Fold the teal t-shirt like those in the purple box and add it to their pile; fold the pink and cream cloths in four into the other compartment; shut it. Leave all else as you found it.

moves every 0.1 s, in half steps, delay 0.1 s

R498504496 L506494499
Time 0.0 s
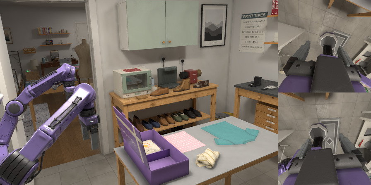C515 R444611458499600500556500417094e410597387 L396602556500600500554500416094e332589525

R503498497 L507490501
R503490497e488468542 L505482502e476486530
R503480497e488456542 L505472502e476474530
R503466497e490442542 L506456499e474458529
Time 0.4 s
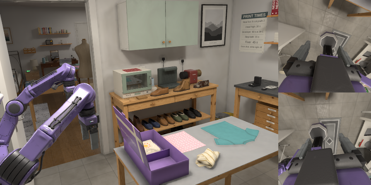C515 R444609458499600500556500417094e410595387 L396601556500600500554500416094e332588525

R502454495e488430542 L506444499e476448530
R502440495e485422546 L506432499e482444532
R502432495e483416549 L506424499e486446532
R503434497e483418549 L507426501e484444533
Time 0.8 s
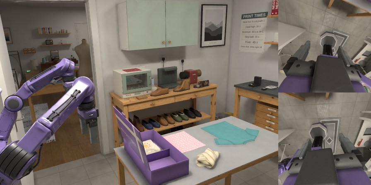C515 R444599458499600500556500417094e410587387 L396591556500600500554500416094e333580525

R503440497e485420546 L507430501e481442530
R503442497e487422545 L507434501e479440531
R505444496e487422545 L508434499e479440531
R504442494e487420545 L508434499e479442531
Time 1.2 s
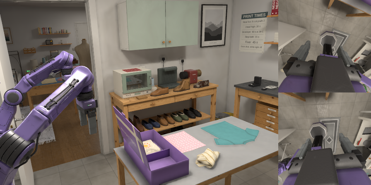C515 R444591458499600500556500417094e409578387 L396582556500600500554500416094e334571525

R504444494e487422545 L509436500e477440532
R502442495e487422545 L507434501e477440532
R503446497e489422544 L507436501e475438533
R503444497e489422544 L507434501e475438533
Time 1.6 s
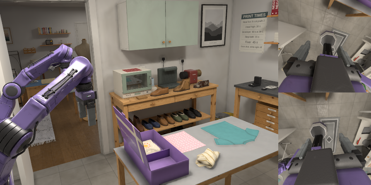C515 R444582458499600500556500417094e409569387 L396573556500600500554500416094e334562525

R503444497e489420544 L509434500e475438533
R503442497e489420544 L509434500e475436533
R503440497e487418545 L508432499e475438533
R504440494e486418548 L506430499e475438533
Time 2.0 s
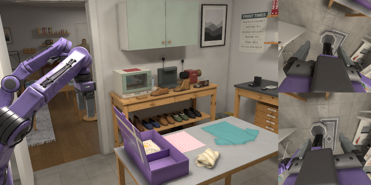C515 R444573458499600500556500417094e409559387 L396564556500600500554500416094e334553525

R504442494e486420548 L506430499e475440533
R504444494e488422547 L507434501e475440533
R503444497e488422547 L509436500e475440533
R505446496e490422546 L509436500e473438534
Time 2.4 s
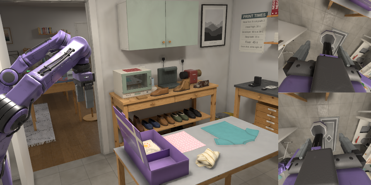C515 R444562458499600500556500417094e409550387 L396554556500600500554500416094e334544524

R505450496e493424543 L509440500e466434532
R505460496e496432539 L509450500e462436532
R502472495e495446542 L507464501e464452533
hold
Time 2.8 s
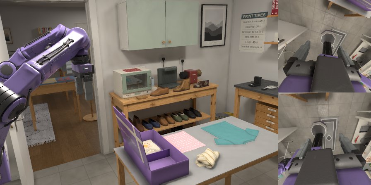C515 R444556458499600500556500417094e410543386 L396548556500600500554500416094e333535524

hold
R505498496
hold
hold
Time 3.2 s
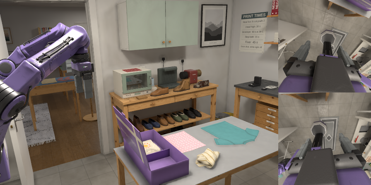C515 R444556458499600500556500417094e410542386 L396547556500600500554500416094e333534524

hold
R530490509507500490500 L529486507507502490500
R555480521513500481500 L552482518513502481500
R578472533518500472500 L571480527518504472500
R587470538521502469500 L578478533519506470500
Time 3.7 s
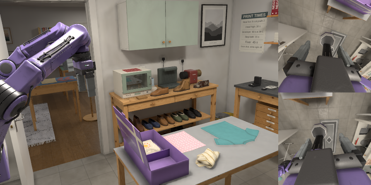C515 R451553462509599506556500417094e412543388 L402546559510599505553499415094e335535524

R588470540523502468500 L581478534521506469500
R586468541523502468500 L579474535522506466500
R585466539525500467500 L578474533522506466500
R585464539524500465500 L578472533522506466500
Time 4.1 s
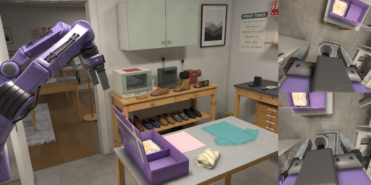C515 R465548468526595517555500417094e415544392 L414543563528595515550499413094e338536524

R585466539524500465500 L578474533523506468500
R582468538521502469500 L576474532521504469500
R562476527516502477500 L559480524516504477500
R537486514
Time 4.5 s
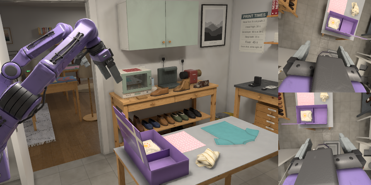C515 R475543473539588526555500416094e418546395 L423541567541588522548500412094e339538523

L518490507
hold
hold
hold
